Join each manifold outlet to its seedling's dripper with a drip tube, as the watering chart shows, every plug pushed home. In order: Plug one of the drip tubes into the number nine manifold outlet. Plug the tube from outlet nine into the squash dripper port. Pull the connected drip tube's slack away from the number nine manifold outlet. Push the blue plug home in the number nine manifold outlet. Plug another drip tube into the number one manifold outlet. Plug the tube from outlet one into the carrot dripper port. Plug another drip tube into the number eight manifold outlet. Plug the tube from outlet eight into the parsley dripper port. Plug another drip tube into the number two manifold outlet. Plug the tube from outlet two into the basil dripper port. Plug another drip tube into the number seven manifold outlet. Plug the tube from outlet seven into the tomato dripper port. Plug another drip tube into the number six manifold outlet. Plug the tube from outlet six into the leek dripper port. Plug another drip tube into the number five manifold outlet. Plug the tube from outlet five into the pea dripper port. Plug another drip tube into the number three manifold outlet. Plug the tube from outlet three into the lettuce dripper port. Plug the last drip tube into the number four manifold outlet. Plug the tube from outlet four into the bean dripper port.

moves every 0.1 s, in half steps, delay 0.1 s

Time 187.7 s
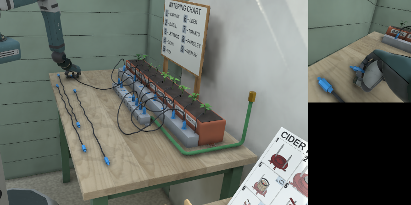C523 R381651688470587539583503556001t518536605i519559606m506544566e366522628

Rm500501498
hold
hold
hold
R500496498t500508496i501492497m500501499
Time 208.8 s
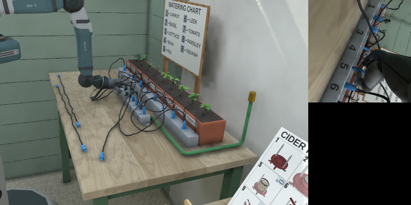C523 R479635597589536472534489594000t516537605i519559607m506545563e414529580

R497528496
R497528496
hold
R497522496498500502500
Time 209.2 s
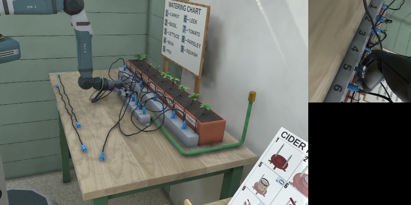C523 R479637597589535472534489593000t514538605i519559607m506545563e414531580

hold
hold
R500512498t505515492i503484491
R500504500t502505498i501494498
R500504500t500499500i500501500
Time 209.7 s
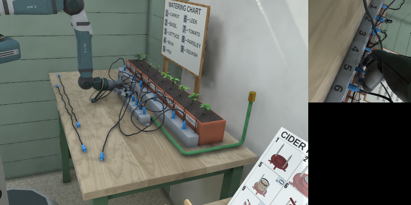C523 R479637597589536472534489593000t514538605i518559607m506545563e414531580

R498502500t499497501i500503500
R492490502498498502500t500495501i500504500
R485472505497498505500t500496501
R477450508496496509500
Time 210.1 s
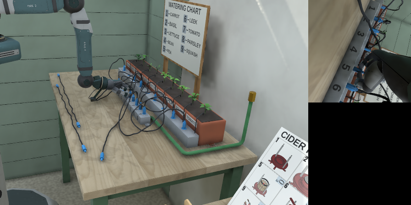C523 R478635597588537472534490594005t514534606i518563608m506545563e414529580

R474434511494496513500t502498500m500499505
R479418508494498520500i499501500m500498507
R489410504492498524500t503498500m500498508
R492418502490498522500t502498500m500500506
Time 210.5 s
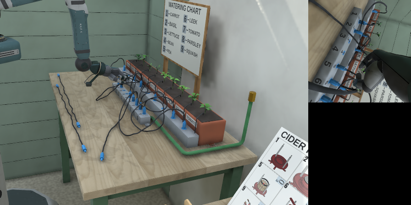C523 R473620599584546472532498595007t515531606i518564608m506543568e408510580

R496436501491500518500m500501504
R500464500496500511500t501499500m500501503
hold
hold
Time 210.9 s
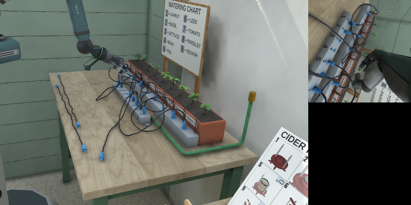C523 R472609599579554470531506595009t517530606i517565608m506544573e399492577

R502502500
R500500498
R500488488500502502500
R499474474500506502500
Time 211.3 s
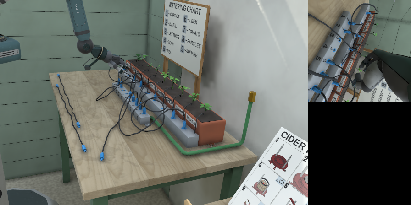C523 R472608599579554470531507595010t517530606i517565608m506544574e399492577

R498458456502510502500
R497448440502514502500
R496450415503518504500
R496460393505524503500
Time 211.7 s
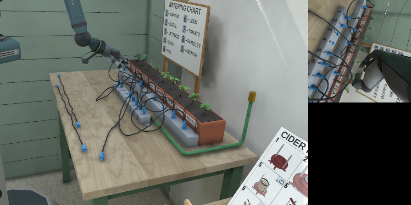C523 R471598588575556465539505592010t517530606i517565608m506544574e394484571

R495478377507528503500
R493498369505532505500
R495510367505532505500
R494518365507532503500
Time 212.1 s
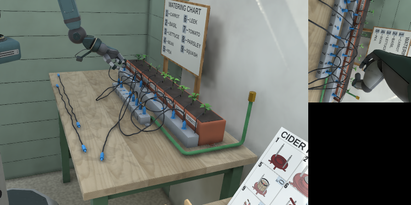C523 R469594562565560453557503582010t517530606i517565608m506544574e390477560

R494522365507534503500
R492526365507534503500
R492530365506534501500
R494532365504532501500
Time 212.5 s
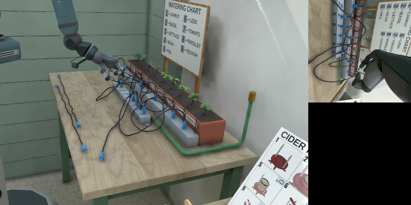C523 R467599534550564442575500566010t517530606i517565608m506544574e392479548

R493538367504532501500
R491542369506532501500
R491546369506532501500
R494552371506530501500
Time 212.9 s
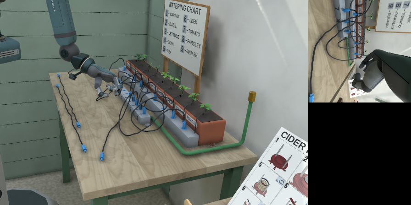C523 R465607507535567435589498546010t517530606i517565608m506544574e396485534

R493566379504526499500
R491578392504524499500
R494592416502518500500
R495600444500512500500
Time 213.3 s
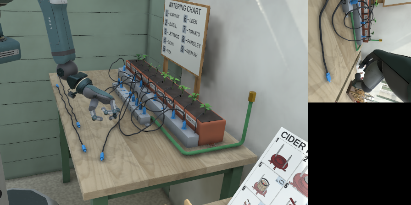C523 R463621483523570432596497529010t517530606i517565608m506544574e400497520

R495594464500506500500
R497578476500504500500
R499558486
R498540492500502500500
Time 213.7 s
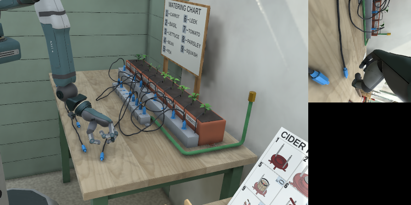C523 R462640475519570431597497524010t517530606i517565608m506544574e406517512

R499520496
hold
R500502500
hold
R500504500
R500512498496498499500
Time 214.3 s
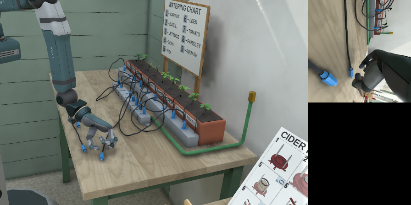C523 R462643475519570431597497524010t517530606i517565608m506544574e407519511

R497520494491496498500
R497530494491498498500
R499536494493498497500
R499530496
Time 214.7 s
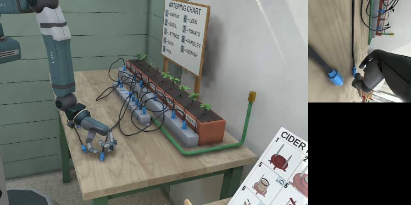C523 R462646474521567429597497525010t517530606i517565608m506544574e407524510

R500518498
hold
hold
Rt501504501i500495500
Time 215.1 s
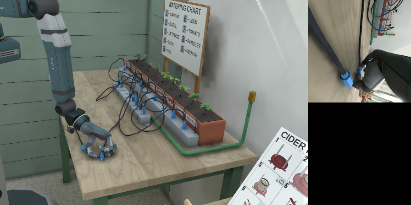C523 R462650473522565427597496526009t516530605i517565608m506544574e408528509

hold
hold
Ri501495500
Rt501502500i501495500
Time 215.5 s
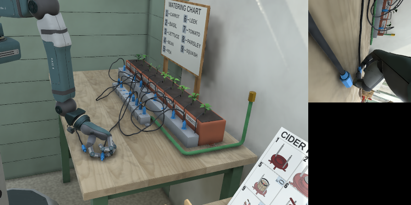C523 R462650473522565427597496526005t516533606i518562608m506544574e408528510

Rt501498500i501495500
Rt501499500i500498499
Rt501502498i501496497m500500498
Rt501507497i501493496m500500497
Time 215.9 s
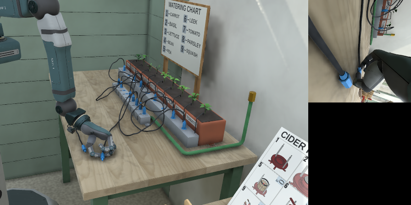C523 R462650473522565427597496526004t517533606i518560608m506544574e408528510

Rt502507497
Rt502507497i501493497m500500497
Rm500500497
Rt502508497i501492497m500500497
Rm500500497
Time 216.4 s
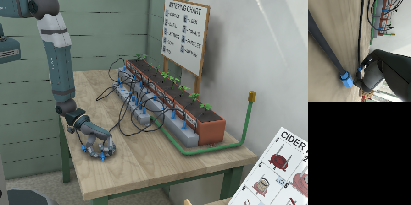C523 R462650473522565427597496526002t517534605i518559607m506544570e408528509

hold
R498502500t502510495i502490495m500500497
R498490502t502511495i502489495m500500497
R499470506502500500500t502512494m500500497
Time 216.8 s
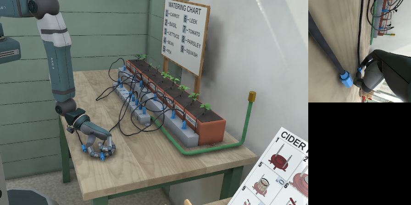C523 R462649473521566428597497526002t517534606i518559607m507544566e408527510

R500448512504500499500t502509496i502492497m500501497
R508428519513506493500t501505497i501495498
R517412527526512487500
R528402537538518485500t501507497i500494497
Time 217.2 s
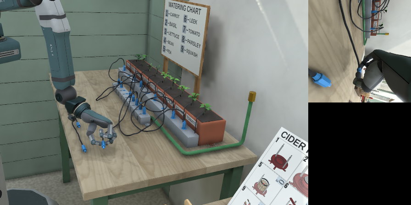C523 R463636476522570432597491522003t517534606i519558608m507545563e406517512

R533398543547522481500t501508496i501493496
R538400548551526480500t501509495i501492496
R541406553553526480500t502511494i502491495
R547418562553526480500t502510495i502492496
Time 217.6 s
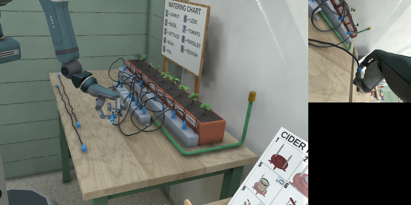C523 R471612489525588460596471495003t517534606i518558608m507545563e398493522

R553434573555524481500t502511494i502491495
R559448584556522483500t502512494i502490495
R565460593556520483500i501489494
R568474599554518486500t501513493i501488494
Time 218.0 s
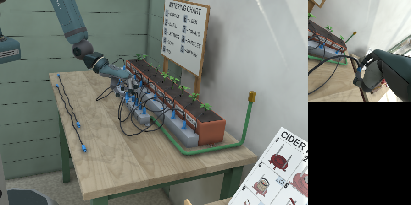C523 R482601504532594489589467470002t517534606i520558608m507545563e396487529

R569486603551516488500t502513493
R569496605549514491500
R567504605548514493500
R567512605548514495500
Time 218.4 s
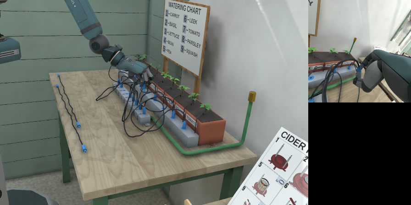C523 R499598530540588524581478446003t517534607i518558608m507545563e401490539

R567520605546514497500
R567534603544514498500
R562552598540514498500
R550574578531510500500
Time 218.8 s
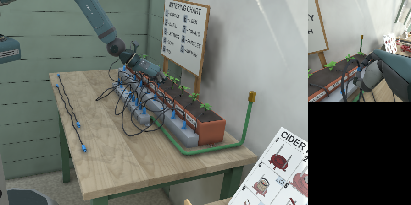C523 R512603550545578544575494434003t517534607i518558608m507545563e407497546

R532594551518506499500
R515596528508502498500
R506586511
R503568506
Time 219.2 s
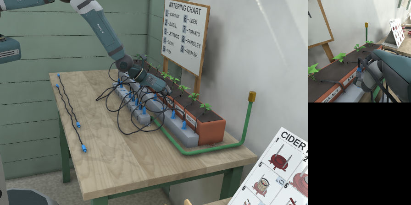C523 R519621561546572552573503432003t517534606i518558608m507545563e416515551

R502548502500500498500
R500530500t501511494i502489494
R500514500500500500500t501508496i502492496
R500504500t501506497i501493497
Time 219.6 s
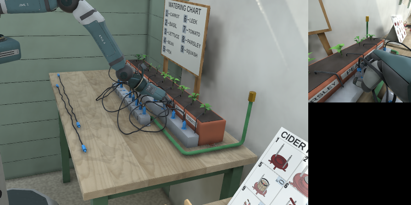C523 R519630561546572552573503432003t517534607i518558608m507545563e418525552

hold
hold
hold
R498508498
R496512499
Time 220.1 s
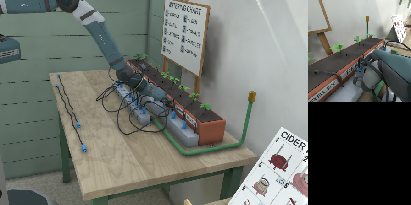C523 R519630561546572552573503432003t518534607i518558608m507545563e418525551

R498512498
R498512500
R498512502
R501510504
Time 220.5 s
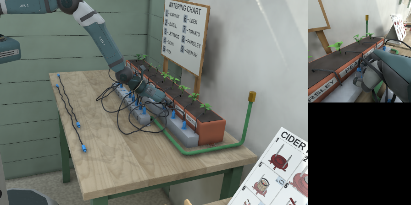C523 R519632561546572552573503432003t518534607i518558608m507545563e419526551

R501510504
R499510504t501508497i502492496
Rt501509496i502491495
Rt501510495i502490494
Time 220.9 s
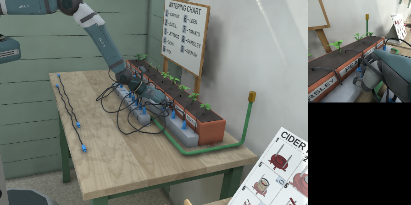C523 R519633561546572552573503432003t518534606i518558608m507545563e419527551

Rt501511495i502489494
Rt501513494i502488493
Rt502516492i503485491
R500506502498498502500t503522487i503480486
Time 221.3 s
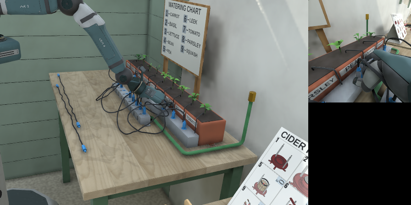C523 R519633561546572552573503432002t518534606i520558608m507545563e419527552

R500508502495496505500t503522486i504479485
R498514502
R497518505
R495522505
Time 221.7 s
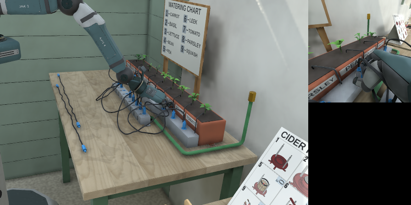C523 R519633561544574551574502433002t518534607i518558608m507545563e419527552

R493526505
R493530505
R491534506
hold
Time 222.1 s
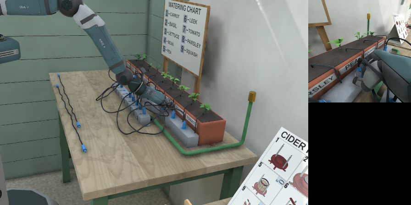C523 R519635561544573551574502433002t518534607i518558608m507545563e419529552

hold
hold
hold
R496514503
R500504500t501516491i503485491m500500503
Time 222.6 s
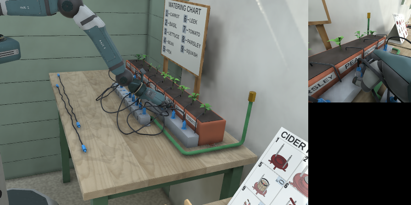C523 R519636562544573551574502433002t519534606i519558608m507545563e419530552

Rt499504499i500497497m500498507
R498500500t499496500i499505499m500499507
R496486499t498495500i499507499m500500507
R495466495498500500500t499494500i499507500m500500504
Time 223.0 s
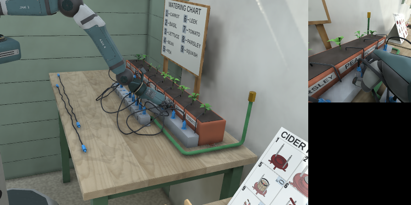C523 R518634561544574551574503433006t518532606i518562607m507543570e419527551

R492442491490492500500i499504501m500500504
R490424492478484500500t500497500i500500501m500500503
R495416497461472499500t500499500i500499500
R498416500449460500500t500501500
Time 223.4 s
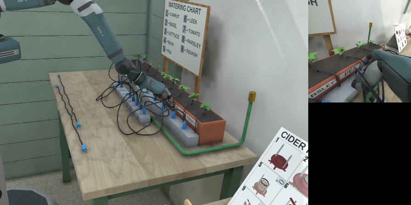C523 R517621559540580545580495440012t517528607i517565608m507543574e416517551

R499420504445456500500t500502500
R497426505443456501500
R493430503443454501500
R480434502443454501500
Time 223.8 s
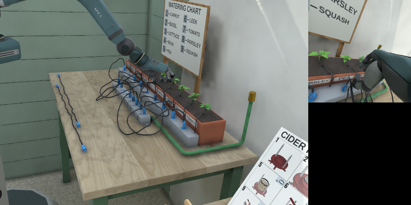C523 R515603558528595516595475481010t517529607i518565608m507544574e409500552

R452446493447458500500
R421460483451464499500
R395482473460472502500
R380498468468478502500
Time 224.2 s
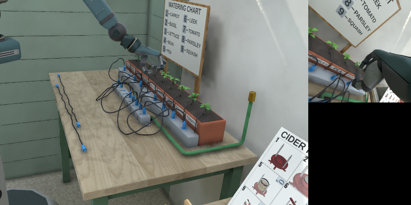C523 R500593554528595488595474517010t517529607i518565608m507544574e399486551

R373508465470482502500
R373510463470484502500
R373510463470484504500
R373514463470484504500
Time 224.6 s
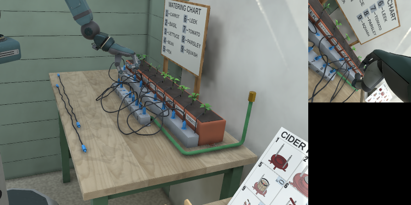C523 R476594547530591473592479533010t517529607i518565608m507544574e390477550

R372520461472486503500
R378532460472488503500
R400558456473488505500
R424586455474492505500
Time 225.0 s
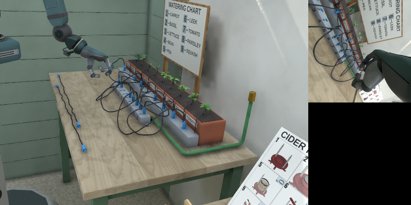C523 R449598539533584457588489546010t517529607i518565608m507544574e382471547

R438608465482496503500
R441616477490500502500
R439608489
R438598498
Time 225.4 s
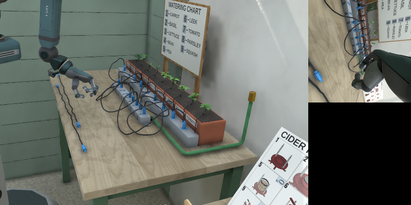C523 R434623533532580449587496549010t517529607i518565608m507544574e404493541

R455586500500502500500
R477574498
R489558496
R493540497
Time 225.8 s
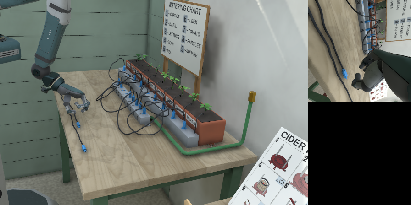C523 R427639532532580448587496548010t517529607i518565608m507544574e414512539

R496520499
hold
hold
R501520494500502502500
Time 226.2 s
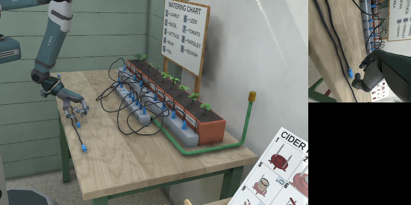C523 R427641532532580448588496548010t517529607i518565608m507544574e415515538

R502536487500504502500
R502536489500504500500
R501526496
R506514501
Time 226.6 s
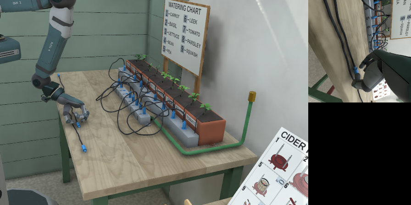C523 R427647530530580448589497546010t517529607i518565608m507544574e416520536

R513506506500498500500
R518502507
R516504507500498500500
R505512503
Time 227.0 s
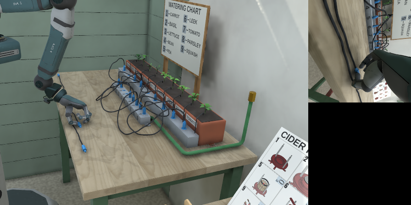C523 R430648531531580448588497547010t517529607i518565608m507544574e416522537

R494518499
R493514497
hold
hold
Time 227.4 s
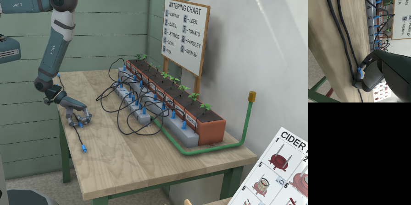C523 R430650531531580448588497547008t517531605i517565607m507544574e417524537

Ri500499500
Rt501502500i501496499m500500498
Rt501505499i501493498m500500497
Rt502507498i502492497
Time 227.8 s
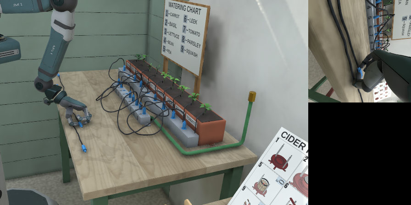C523 R429650531531580448588497547006t516532605i518563607m507544573e417524537

Rt502507498i501493498m500500497
Rt502506498m500500497
Rt502506498i500495499m500500497
Ri501494498m500500497
Rt502507497m500500497
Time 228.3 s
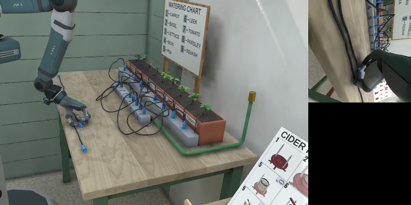C523 R429650531531580448588497547002t516534605i518559606m507544569e417524537

Rt502508497i501494498m500500497
hold
Ri501493498m500500497
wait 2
Rm500501499
hold
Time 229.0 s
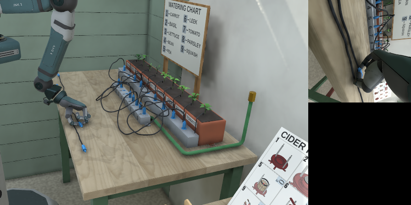C523 R429650531531580448588497548002t516534606i518559607m507544563e417524537

hold
R500496500t502510496i501492497
R498480502t503512495i502490496
R499460506502500500500t502510495i502491495
R500440512508502498500t502507497i501494497m500501499
